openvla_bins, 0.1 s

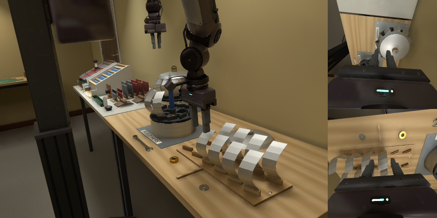R 113 51 742, 12 94 33, -47 -23 85, 48. L -40 -350 1349, 8 96 28, 88 -20 42, 22. Base. Camera 1183, -8 -95 -29

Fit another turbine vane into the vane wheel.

128 133 130 128 128 128 111 128 128 128 128 128 128 50 128 128 128
